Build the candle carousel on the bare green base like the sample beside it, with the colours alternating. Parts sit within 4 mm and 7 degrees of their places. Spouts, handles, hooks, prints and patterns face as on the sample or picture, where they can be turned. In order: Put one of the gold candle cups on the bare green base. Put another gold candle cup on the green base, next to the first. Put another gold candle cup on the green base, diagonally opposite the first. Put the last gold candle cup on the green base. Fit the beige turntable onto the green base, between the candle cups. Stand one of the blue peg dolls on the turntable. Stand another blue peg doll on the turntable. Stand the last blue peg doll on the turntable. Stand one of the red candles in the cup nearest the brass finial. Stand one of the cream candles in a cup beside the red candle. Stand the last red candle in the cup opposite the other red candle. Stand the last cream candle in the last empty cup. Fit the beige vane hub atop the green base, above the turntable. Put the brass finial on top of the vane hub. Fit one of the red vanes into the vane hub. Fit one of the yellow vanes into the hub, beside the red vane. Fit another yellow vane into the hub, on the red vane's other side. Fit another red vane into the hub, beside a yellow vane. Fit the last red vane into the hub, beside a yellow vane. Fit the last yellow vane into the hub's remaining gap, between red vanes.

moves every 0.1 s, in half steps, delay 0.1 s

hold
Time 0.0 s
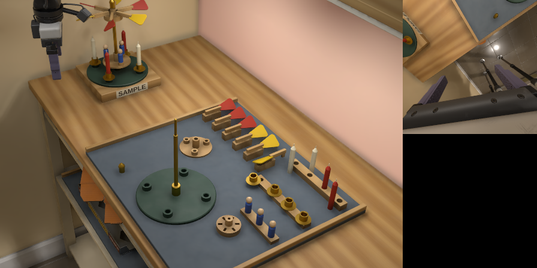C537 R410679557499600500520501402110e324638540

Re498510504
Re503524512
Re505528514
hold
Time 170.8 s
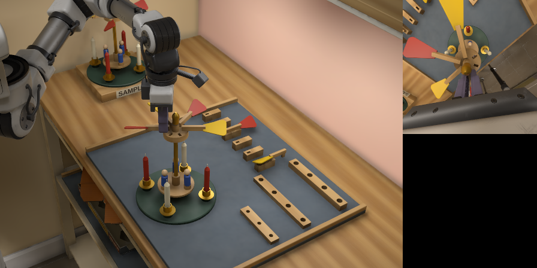C537 R480689506500600500502500400007e427640577

R500504500
R500502500500500500510
R500502500500500500507
hold
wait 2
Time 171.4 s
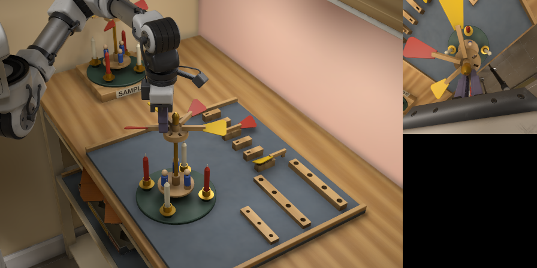C537 R480689506500600500502500400011e427640577

hold
R500496500
R500482500
R500466502
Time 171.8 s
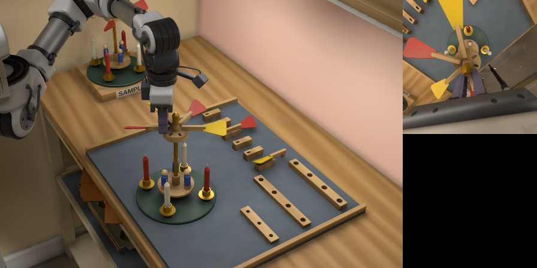C537 R480688506500600500502500400014e427640577

R499448512500498500500e486478495
R499440528500496500500
R497466558500490500500
R502504584500484500503
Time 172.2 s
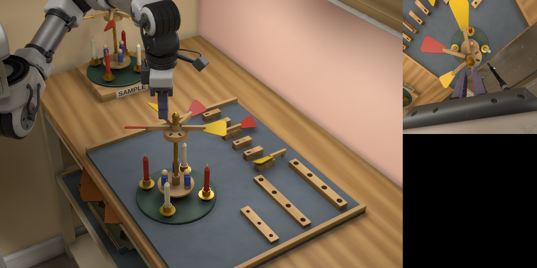C537 R480678509500600500503500400014e424637576

R514532591500482502500
R528544586500482502500e468528519
R541548579500482500500
R551548574502480498504
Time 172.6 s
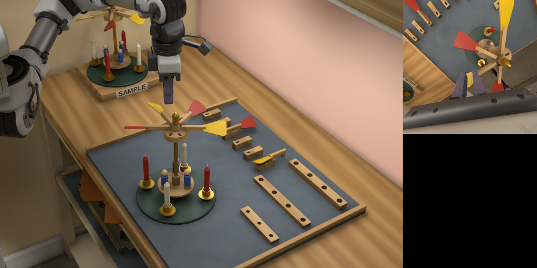C537 R483683527499600500516500401014e415643582

R558548569502480500500
R562548565500480500500e522520502
R566548560500480500500e528520499
R568548558502482498500e534522497
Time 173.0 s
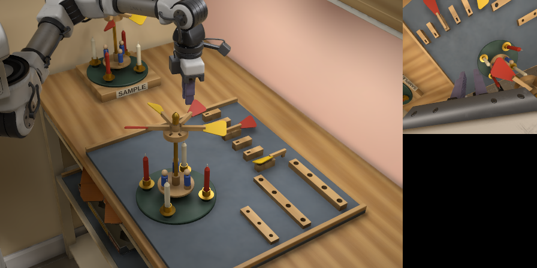C537 R495693542499600499530500405018e417649583

R569548558502482498500e538522495
R569546558502480498503e541522492
R569550556502480498500e545524490
R565556552500482498500
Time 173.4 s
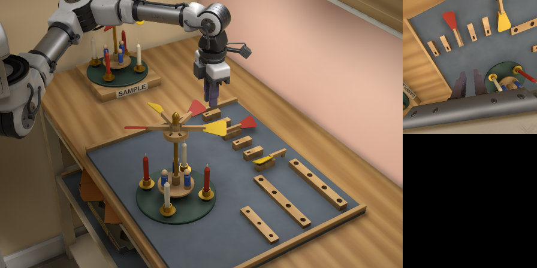C537 R509704556500600500544500410018e425654582

R552566541500486498500
R537576529502490500500
R522566516
R509548505e508518499
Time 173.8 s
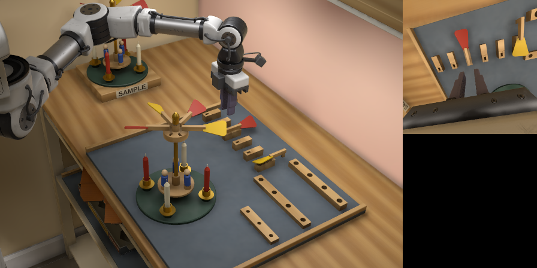C537 R520718565499600500553500415021e432662581

R502526500
R500512498
hold
hold
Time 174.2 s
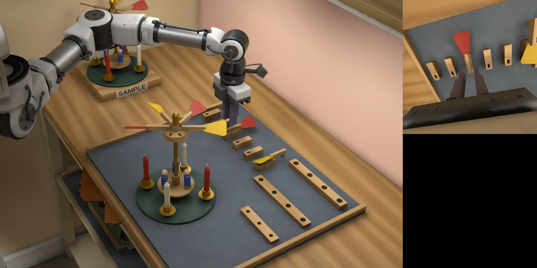C537 R521725566500600500554500416021e433665581

hold
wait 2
R502512502
R504524502
R504530502
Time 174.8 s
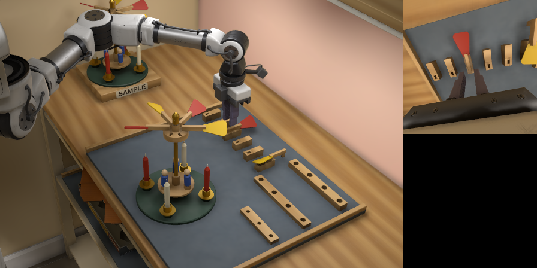C537 R522726566500600500554500416021e433665581

R502530504
R502526502
R502518500
R500510500
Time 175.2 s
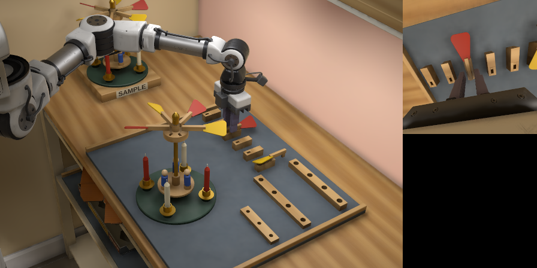C537 R522732566500600500554500416021e434669581

hold
hold
R500498500498498498479
hold
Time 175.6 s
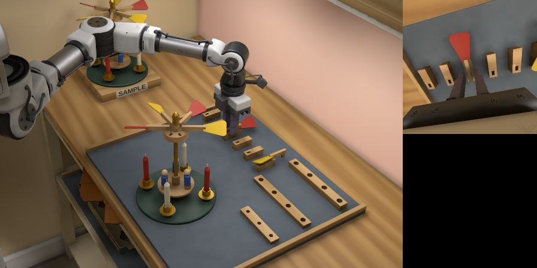C537 R522734566500600500554500416021e434670581

R500500500500500500500
hold
hold
hold
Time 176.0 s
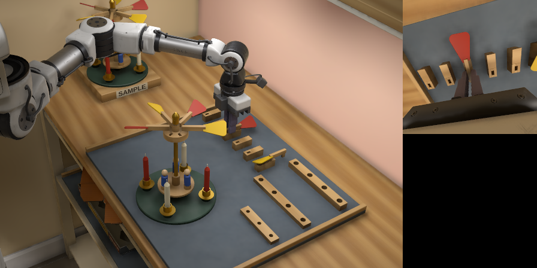C537 R522733566500600500554500416008e434670581

hold
hold
R500482500
R500462500e502472498
R500440496500502500500
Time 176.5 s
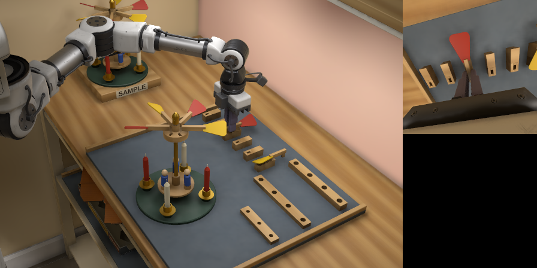C537 R522729566500600500554500416007e434667581

R501424490500506500500
R504412478500512500500
R507408463500518502500e517454484
R511416443500526502500e522456480
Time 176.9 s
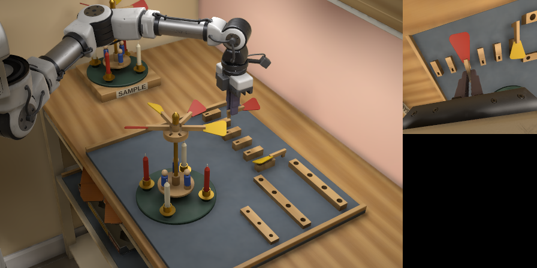C537 R523714563500600500549500413007e434661580

R514426428500534500500e532462475
R517444416498542500500e536472473
R518456408498546500500
R519466404500548500500
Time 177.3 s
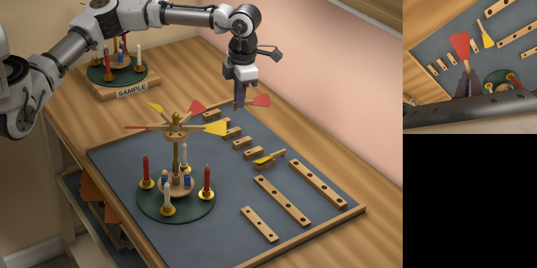C537 R526699547500600499523499403007e441653575

R519470402500550502500
R519472400500550500500e550486457
R517474400500550500500e550482453
R509472401500552500500e544486456
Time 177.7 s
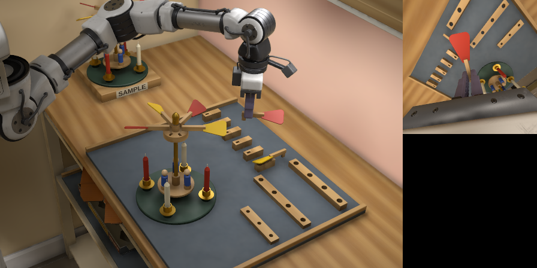C537 R531692525499600500485500401007e451650566

R499470402500554500500e538488458
R478470408500556500500e523488470
R453470420500556500500e509488485
R427472444500550500500e489492509
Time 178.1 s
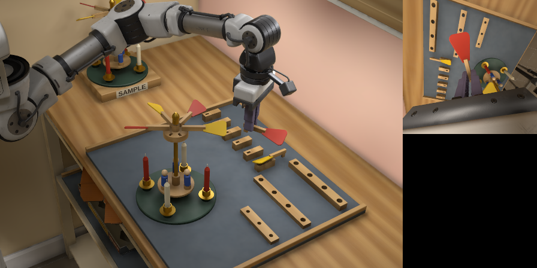C537 R527685502499600501442500419007e460647557

R409476468500542500500e472494527
R401482489498534502500e459496538
R398486501498528502500
R396486505500524502500
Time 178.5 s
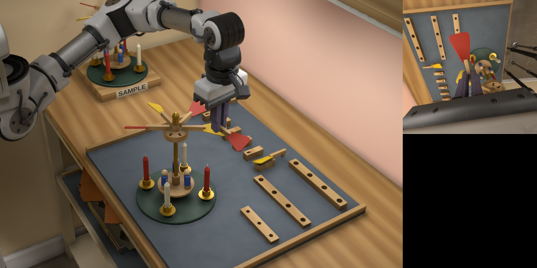C537 R509681498500600501423500436007e454646562

R402490507500522502500e447488535
R432506504500516502500e450474525
R462520503500508502500e469486515
R484520501e487502509
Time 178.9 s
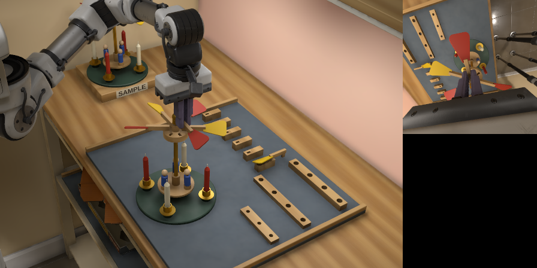C537 R491681499500600502414501448007e443643570

R496514502e496506504
R500506500500500500500
hold
hold
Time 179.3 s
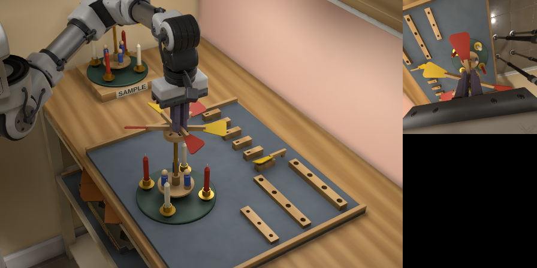C537 R490683499499600502414500449007e442644571

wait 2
R502500502
R506504501500502500500
R506506499
R506506499498502500500
R504506500
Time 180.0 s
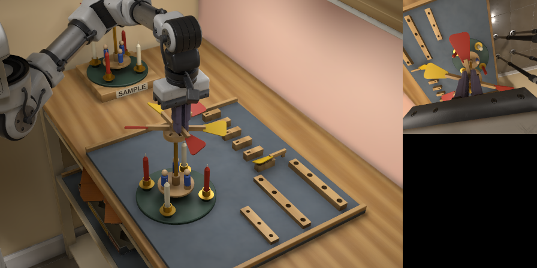C537 R491684499499600502414500450007e442644571

R502508500500502500500
R502510500
R500510500
R500510500
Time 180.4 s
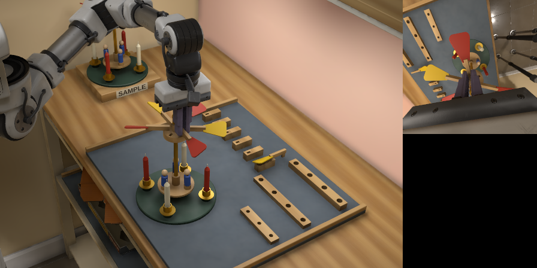C537 R491685499499600501413500451007e443645571

hold
hold
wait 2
R500508500
R500512502
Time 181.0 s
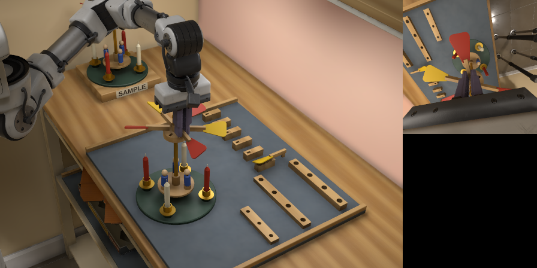C537 R491686499499600501413500451007e443646571

R500514502
R500516500
R500516500
R502514500500498500500
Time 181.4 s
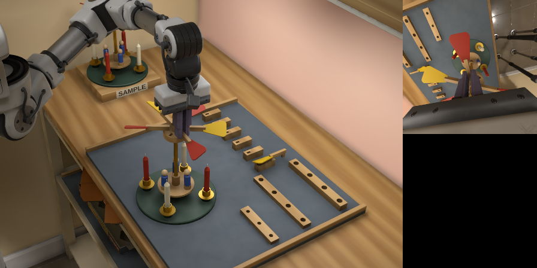C537 R491688499499600501413500451007e443647571

R502510502500492500500
R502508502500492500500
hold
hold
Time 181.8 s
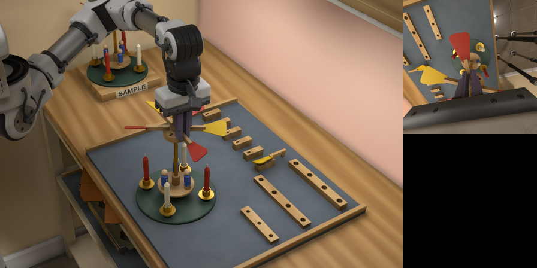C537 R491688499499600502415500447007e443647571

R502504500
R502500500498500500510
R500500500498500500507
hold
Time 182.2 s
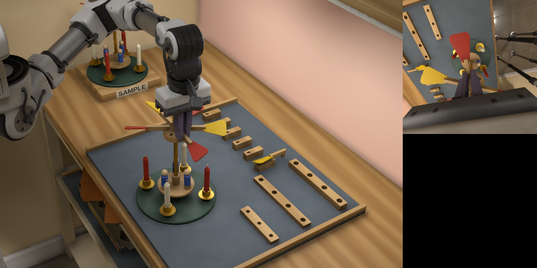C537 R491688499499600501415499447007e443647571

R500500500
hold
hold
R500498500
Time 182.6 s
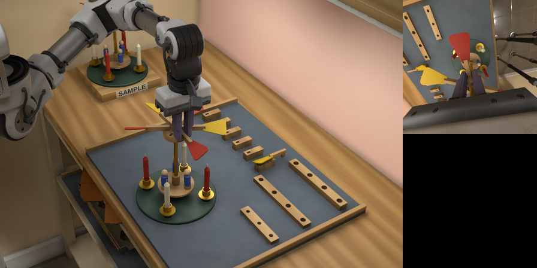C537 R491688499499600501415499447014e443647571

R500484500e498486496
R500466502e495478494
R507444509500494500500e493470493
R516438521500484500500
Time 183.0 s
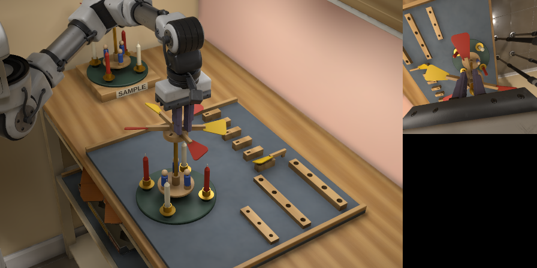C537 R492683500499600501415499447014e442644571

R534468543500468500500
R550508564500456500503
R557536573500450500500e483510514
R555548573500450500500e485512513
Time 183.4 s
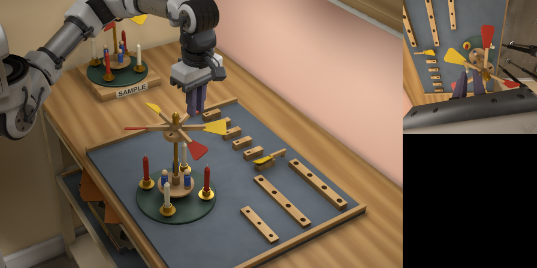C537 R500679510499600500432499427014e440641571

R556552567502450498500e493516511
R560554563502450498500e505520506
R566556558500450500500e514524501
R569556552500450500500e524522494
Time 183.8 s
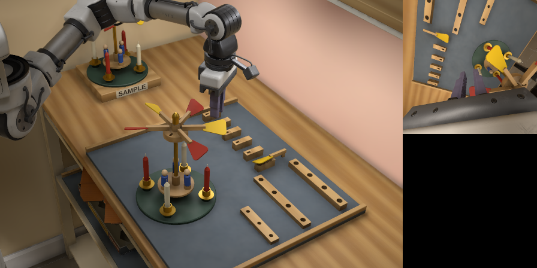C537 R512690525499600500465500407017e439645573

R572556546502450498500e529522489
R576556539502450498503e539524482
R579556533500450498500e548526476
R583554527500450498500e553528469
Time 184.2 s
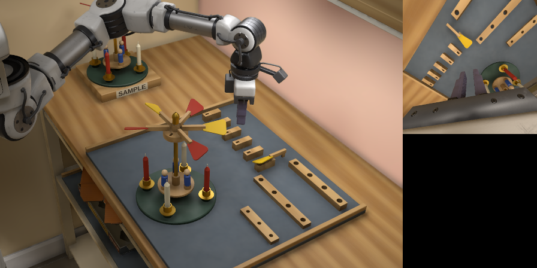C537 R528703535499600500502500400017e446650571

R584554523500450498500e557530463
R586554520502452498500e560532454
R584552519502452498500e564534448
R578550515500456498500e561532444
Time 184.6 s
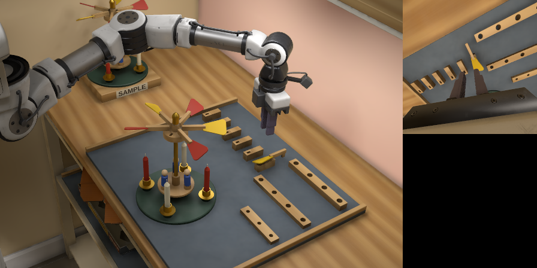C537 R547715541499600500539500408020e458657563

R553548509500470498500e541530460
R526540504500486498500
R510526501
R504512498
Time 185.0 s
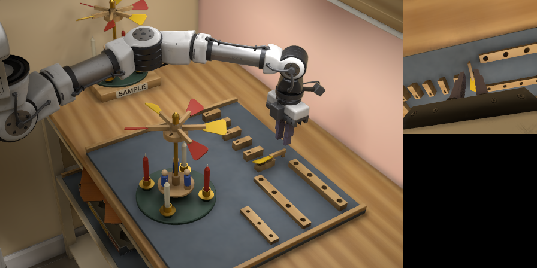C537 R556724543500600499556500417020e467663554

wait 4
R500500500
hold
hold
R500512500
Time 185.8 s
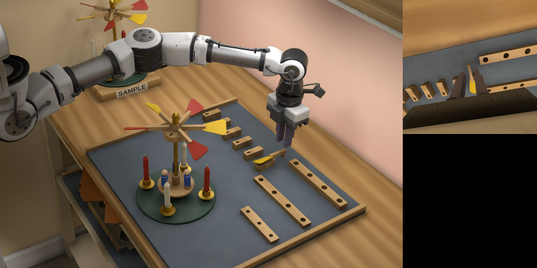C537 R556725542500600500555499417020e467664554

R498526500502500502500
R498532500
R500530500
R500526500
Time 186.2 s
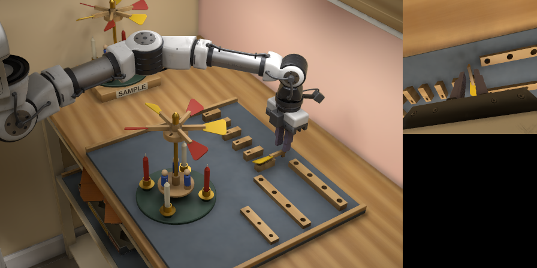C537 R556729542499600500555501417020e467667554

R500520500
R500510500
hold
R500500500500500500480
